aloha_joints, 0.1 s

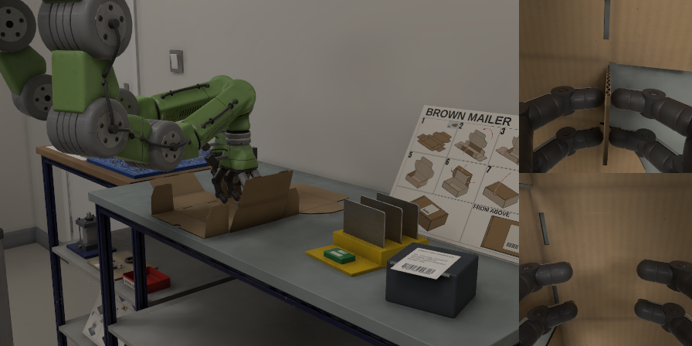R joints -19 -3 62 48 129 136 59, 513 -47 36, 0 0 -100, 0 100 0, 48, tips 18 -32 130, 18 32 131, -18 32 131, -18 -32 131. L joints -5 23 42 34 50 -121 -42, 622 118 29, 0 -14 -99, 0 99 -14, 4, tips 18 11 130, 18 -9 131, -18 -9 131, -18 11 131. Torso joints 754. Base. Camera -387 -1193 462, 63 74 -23, 76 -64 -1
[-0.080, 0.402, 0.738, 0.587, 0.871, -2.114, -0.740, 0.03, 0.018, 0.011, 0.130, 0.018, -0.009, 0.131, -0.018, -0.009, 0.131, -0.018, 0.011, 0.131, -0.337, -0.056, 1.074, 0.846, 2.253, 2.367, 1.022, 0.38, 0.018, -0.032, 0.130, 0.018, 0.032, 0.131, -0.018, 0.032, 0.131, -0.018, -0.032, 0.131, 0.754, 0.000, 0.000, 0.000]

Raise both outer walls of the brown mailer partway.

[-0.081, 0.401, 0.738, 0.587, 0.870, -2.114, -0.740, 0.18, 0.018, 0.020, 0.130, 0.018, -0.019, 0.131, -0.018, -0.019, 0.131, -0.018, 0.019, 0.131, -0.336, -0.057, 1.075, 0.846, 2.253, 2.368, 1.021, 0.38, 0.018, -0.031, 0.130, 0.018, 0.031, 0.131, -0.018, 0.031, 0.131, -0.018, -0.032, 0.131, 0.754, 0.000, 0.000, 0.000]
